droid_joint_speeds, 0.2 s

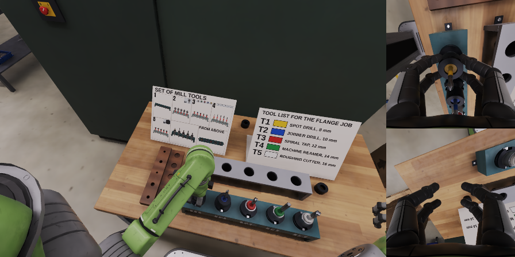R joints 52 -10 79 40 125 141 0, 354 -543 241, 0 1 -100, 29 96 0, 40, tips 19 -28 147, 18 28 147, -18 28 146, -18 -28 146. L joints -28 -37 64 81 52 -137 -108, 351 49 155, 0 0 -100, 99 -14 0, 30, tips 19 22 145, 18 -23 146, -18 -22 145, -18 24 146. Torso joints 831. Base. Camera 105 15 871, 60 13 -79, 21 -98 0

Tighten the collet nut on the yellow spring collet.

[0.00, 0.00, 0.00, 0.00, 0.00, 0.00, 0.00, 0.68, 0.000, 0.000, 0.000, 0.000, 0.000, 0.000, 0.000, 0.000, 0.000, 0.000, 0.000, 0.000, 0.04, 0.19, -0.34, 0.25, 0.16, -0.16, -1.89, 0.88, 0.000, 0.038, 0.017, 0.005, -0.057, 0.028, 0.005, -0.055, 0.027, 0.005, 0.056, 0.028, 0.000, 0.000, 0.000, 0.00]
